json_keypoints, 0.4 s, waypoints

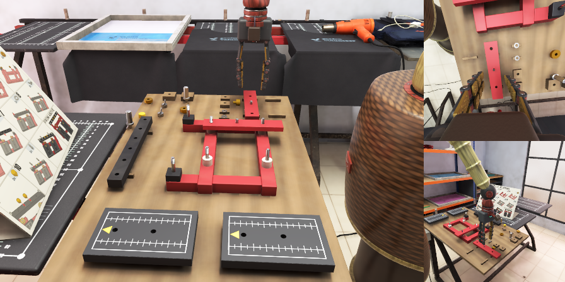R 460 -256 107, -1 0 -100, 100 7 0, 54. Camera 370 729 461, 18 -85 -50, -98 -21 -1
{"arm": {"points": [460.8, -256.3, 226.9, 423.1, -258.3, 107.1, 497.2, -253.1, 106.7]}}

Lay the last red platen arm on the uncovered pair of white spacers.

{"arm": {"points": [460.2, -256.8, 183.0, 423.7, -262.3, 62.9, 497.1, -250.9, 63.0]}}
